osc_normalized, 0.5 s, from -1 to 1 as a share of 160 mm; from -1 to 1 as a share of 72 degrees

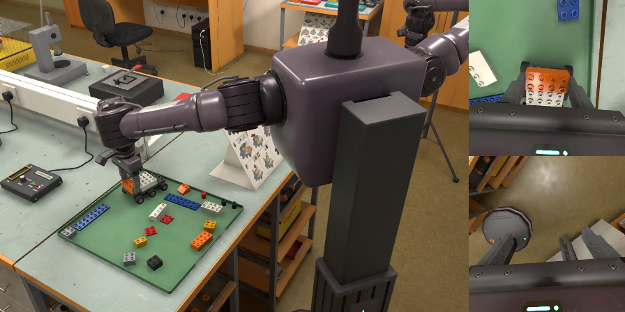R 389 -474 302, 0 0 -100, 0 -100 0, 110. L 488 471 61, 0 0 -100, 90 44 0, 62. Base. Camera -724 498 970, 78 -25 -57, -32 -95 -3

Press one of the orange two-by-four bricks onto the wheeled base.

[0.000, -0.002, -0.001, 0.000, 0.000, 0.000, -1.00, -0.004, 0.000, -0.052, 0.000, 0.000, 0.000, 0.05, 0.000, 0.000, 0.000]
